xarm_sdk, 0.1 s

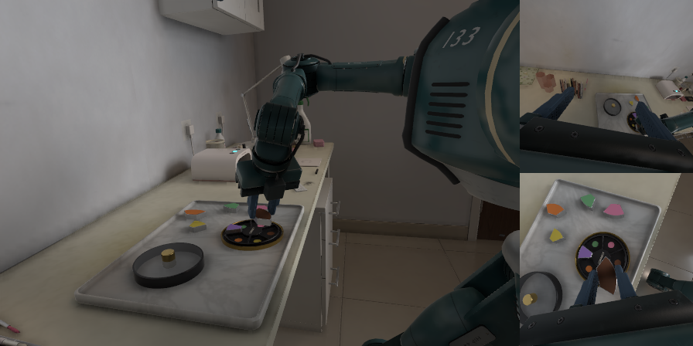R 411 -82 85, 28 -40 -87, -83 -56 -1, 31. L 381 234 422, 83 -29 -47, -29 -95 8, 110. Base. Camera 243 510 332, 26 -93 -27, -96 -26 -6
right.set_servo_cartesian([411.3, -82.0, 84.5, -179.4, -29.1, -56.3])
right.set_gripper_position(243)
left.set_servo_cartesian([381.2, 233.9, 421.7, 170.9, -61.4, -8.9])
left.set_gripper_position(850)
base.move(0.0, 0.0, 0.0)

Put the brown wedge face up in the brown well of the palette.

right.set_servo_cartesian([410.3, -98.0, 82.3, -179.4, -29.1, -66.2])
right.set_gripper_position(175)
left.set_servo_cartesian([381.3, 233.9, 422.7, 170.9, -61.4, -8.9])
base.move(-0.1, 0.0, 0.0)
